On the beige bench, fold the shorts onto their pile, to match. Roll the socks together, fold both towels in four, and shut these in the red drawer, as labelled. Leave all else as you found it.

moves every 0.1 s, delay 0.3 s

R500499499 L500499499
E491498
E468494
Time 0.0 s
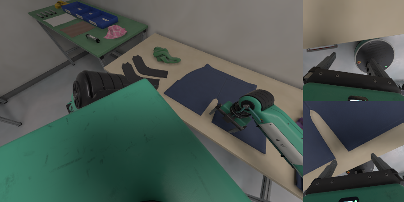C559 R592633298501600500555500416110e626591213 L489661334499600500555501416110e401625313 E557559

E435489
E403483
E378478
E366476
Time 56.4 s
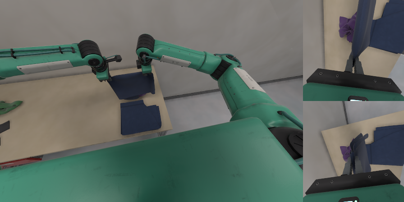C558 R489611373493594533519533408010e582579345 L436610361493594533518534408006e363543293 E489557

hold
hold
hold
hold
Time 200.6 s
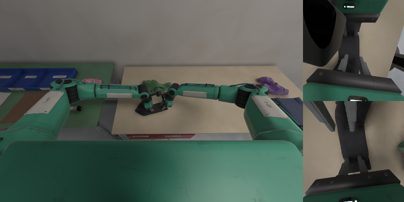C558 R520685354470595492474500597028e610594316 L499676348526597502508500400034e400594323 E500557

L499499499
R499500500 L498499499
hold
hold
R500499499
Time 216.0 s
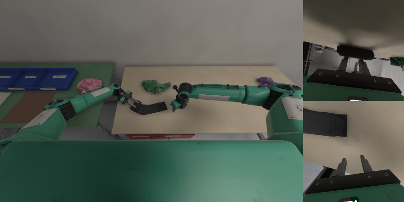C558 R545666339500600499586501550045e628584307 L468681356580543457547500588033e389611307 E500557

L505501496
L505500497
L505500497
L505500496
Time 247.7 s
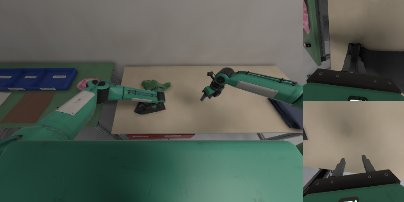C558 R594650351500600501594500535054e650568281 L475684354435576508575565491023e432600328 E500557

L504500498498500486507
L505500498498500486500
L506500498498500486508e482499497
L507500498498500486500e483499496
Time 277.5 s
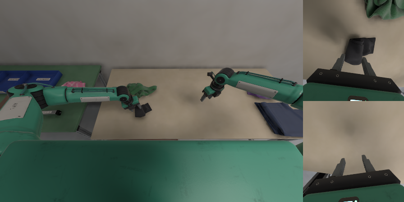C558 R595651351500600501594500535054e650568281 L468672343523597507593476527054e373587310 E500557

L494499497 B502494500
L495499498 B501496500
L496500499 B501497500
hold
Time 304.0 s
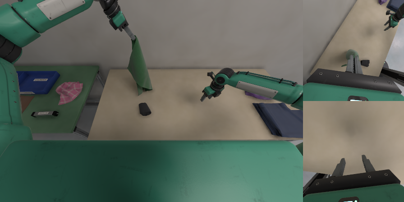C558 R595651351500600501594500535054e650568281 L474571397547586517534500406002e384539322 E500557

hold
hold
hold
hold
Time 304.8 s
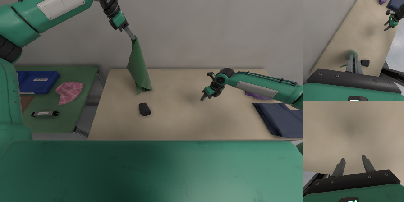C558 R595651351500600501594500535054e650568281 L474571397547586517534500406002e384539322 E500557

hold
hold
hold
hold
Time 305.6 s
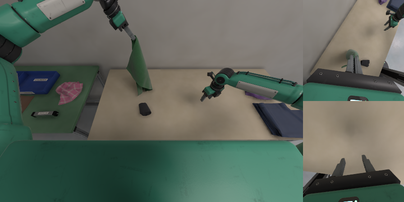C558 R595651351500600501594500535054e650568281 L474571397547586517534500406002e384539322 E500557

hold
hold
hold
hold
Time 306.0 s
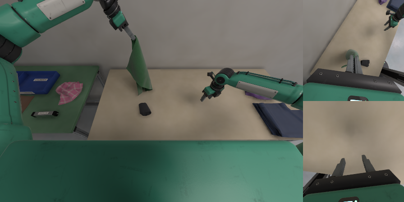C558 R595651351500600501594500535054e650568281 L474571397547586517534500406002e384539322 E500557

hold
hold
hold
hold
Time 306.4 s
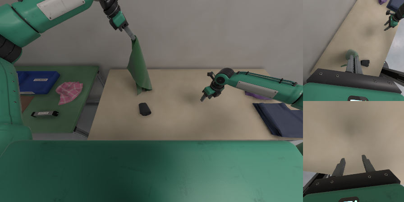C558 R595651351500600501594500535054e650568281 L474571397547586517534500406002e384539322 E500557

hold
hold
hold
hold
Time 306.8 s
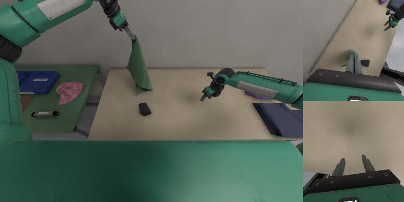C558 R595651351500600501594500535054e650568281 L474571397547586517534500406002e384539322 E500557

hold
hold
hold
hold
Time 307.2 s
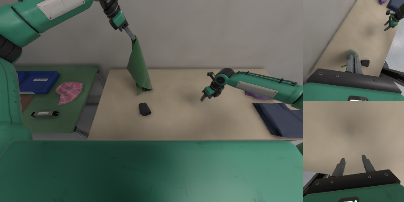C558 R595651351500600501594500535054e650568281 L474571397547586517534500406002e384539322 E500557

hold
hold
hold
hold
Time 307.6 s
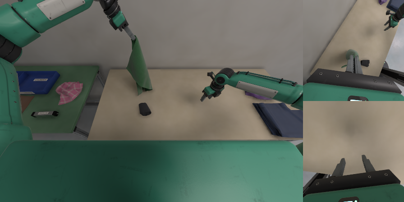C558 R595651351500600501594500535054e650568281 L474571397547586517534500406002e384539322 E500557

hold
hold
hold
hold
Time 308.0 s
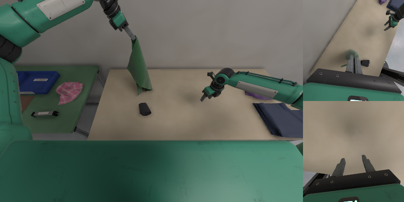C558 R595651351500600501594500535054e650568281 L474571397547586517534500406002e384539322 E500557

hold
hold
hold
hold
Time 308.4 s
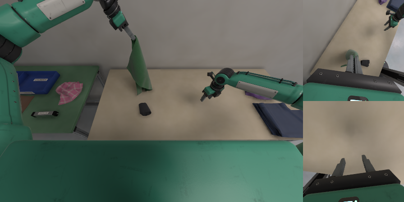C558 R595651351500600501594500535054e650568281 L474571397547586517534500406002e384539322 E500557

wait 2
B500498500
B500491500
B499478500
B499465501
B499455501
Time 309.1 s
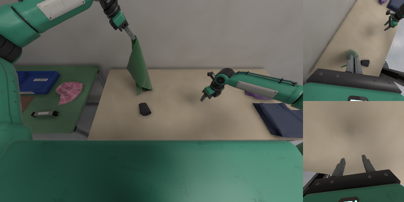C558 R595651351500600501594500535054e651568281 L474571397547586517534500406002e384539322 E500557

B499446500
B499440500
B499439501
B498442501
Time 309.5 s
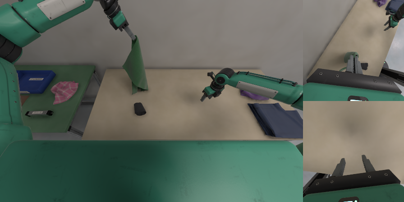C558 R595650351500600501594500535054e652568281 L475571397548586517534500406002e385539322 E500557

B498447500
B499455500
B499467500
B499479500
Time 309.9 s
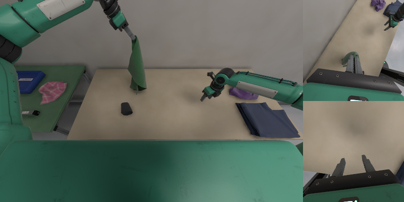C558 R594651351499600501594500535054e649568281 L474571397547587517534500406002e383539322 E500557

hold
hold
hold
hold
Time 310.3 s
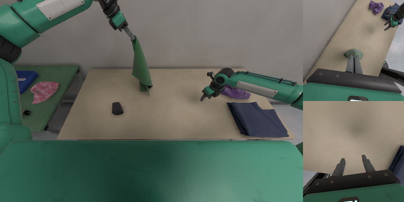C558 R593651351499600501594500535054e648568281 L473571397547587517534500406002e381539322 E500557

hold
hold
hold
hold
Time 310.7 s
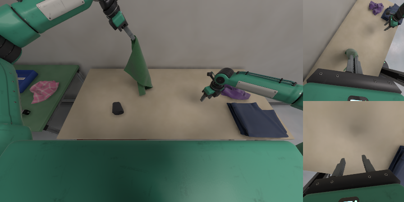C558 R595650351500600501594500535054e651568281 L474571397548586517534500406002e385539322 E500557

hold
hold
hold
hold
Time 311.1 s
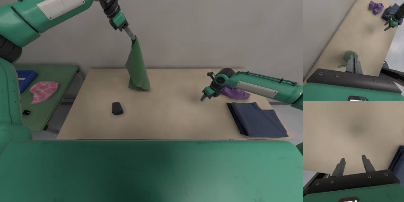C558 R595651351500600501594500535054e650568281 L474571397547587517534500406002e383539322 E500557

hold
hold
hold
hold
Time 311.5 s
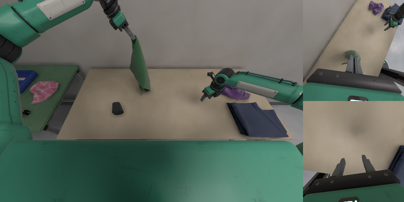C558 R595651351500600501594500535054e650568281 L474571397547586517534500406002e384539322 E500557

R495494496502500501500 L500494498500496500500
R491489493503499502500 L500489497500492500500
R487484490505499502500 L500484495500489501500
R483481488506499503500 L501481495500486501500
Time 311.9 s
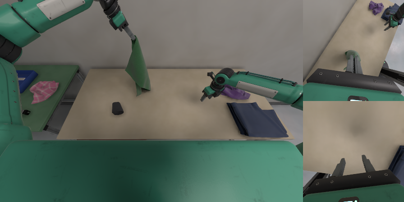C558 R595651351500600501594500535054e651568281 L474571397547586517534500406002e384539322 E500557

R481481488506498503500 L501481495500484501500
R481482489506498503497 L501483495499484501500
R481482490506498503500 L500484497499483501500e505481497
R481482490506498504500 L500485497500483501500
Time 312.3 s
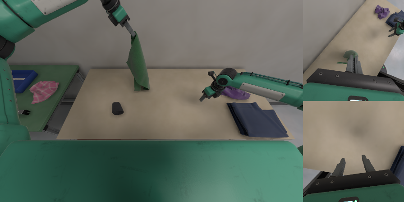C558 R589645348496600508593501536054e653566277 L475564396543587524549500413002e384534321 E500557

R481482491506498504500 L500486495500484501500
R482484492506499503500 L500489495499484500500
R480485493506499503500 L500492496499484500500
R480486494506498503500 L500495497500484501500
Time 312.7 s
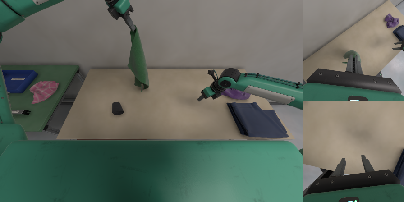C558 R581637343491598517592502539051e654565273 L475558395535588533569500428002e385526319 E500557

R481486495505498503500 L500495496500484501500
R481486494505499503500 L500495495499484500500
R481486494506499503500 L499495495499483500500e509488500
R481487495506498503500 L499496495499483500500e510487500
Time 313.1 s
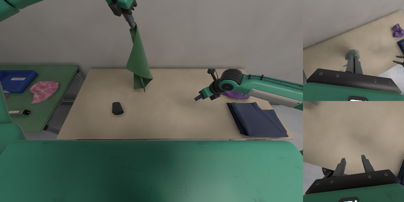C558 R573631341486596526591502542051e655564272 L476554394525588540585500447002e387521319 E500557

R480487495505498503500 L500496495499484500500e511489501
R480488495505499503500 L499496496499484500500e512490501
R480488496505499503500 L499497496499484500500
R481488496505498502500e496500510 L500497495500484501500
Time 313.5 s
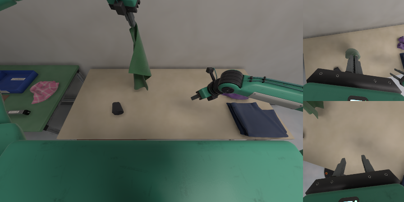C558 R565625339481592533590503544051e654564273 L476553392514589543595499470002e391515318 E500557

R480488496505498502500e497498511 L499497495500484501500
R480489496505499503500 L499497495499484500500
R479489497506499503500 L499497496499483500500
R480490498506498503500 L500498496499484500500
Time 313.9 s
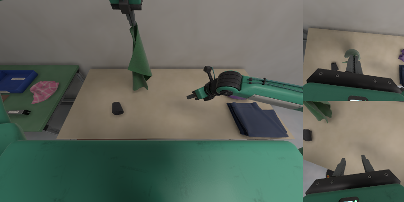C558 R556620337477589540589503546051e653564276 L476552391503590544600499494002e395511318 E500557

R479491498505498503500 L499499496499484500500
R479491499505499503500 L499499497500484500500
R478490500505499503500 L499498497500484500500
R477491500505498503500 L499498497500484500500e516494503
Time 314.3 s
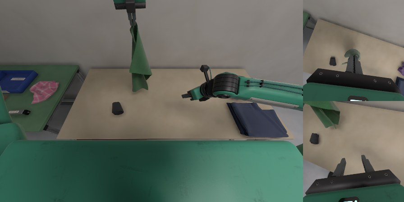C558 R548615337472584546588503548051e651565281 L477551390493590542598499518002e401507319 E500557

R477491500506498502500 L499499497500484501500
R477491500506499502500 L500499497500484500500
R477492501505499503500 L500499497500484500500
R476492501505498503500 L499499497500484500500
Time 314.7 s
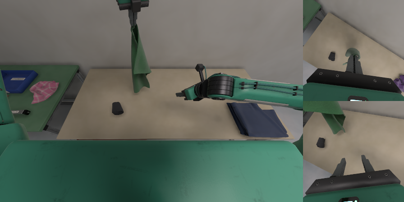C558 R539612337467579552586503550051e647567288 L477551389483591538591500542002e407505320 E500557

R476492501506498503500e485504519 L499499497501484500500
R476492501506499503500 L499499497501484500500
R476492502505499503500 L500499497500484500500e516498502
R475492502505498502500 L500499497500484500500
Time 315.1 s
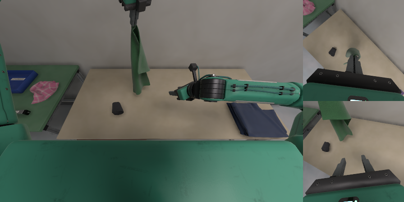C558 R529609338463573557585502552051e641571296 L477551388474591533578500563002e413504321 E500557

R474492503506498502500 L500499497500484500500
R474493503506499503500 L500499497500484500500
R474494503505499503500 L499499497500484500500
R475494503505499503500 L500499496500485500500
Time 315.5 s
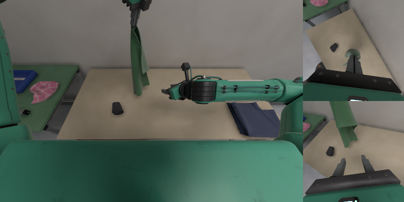C558 R518605339459567562584501554051e633573305 L478551387466591525560500580002e419502322 E500557

R480495502504499502500e484504512 L500499497501488500500
R486496501503499501500e491502508 L499499497501491501500
R493498500502499501500e496502502
R497499499 L500499498500499500500
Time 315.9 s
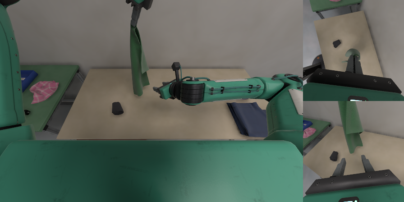C558 R507603341455560566583500556051e623577313 L478551387462591516539500592002e424503323 E500557

hold
hold
hold
hold
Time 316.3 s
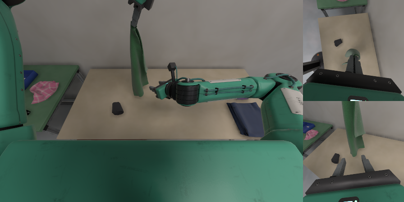C558 R504602342453557567582500557051e621578315 L478551386460591514532500595002e425503323 E500557

hold
hold
hold
hold
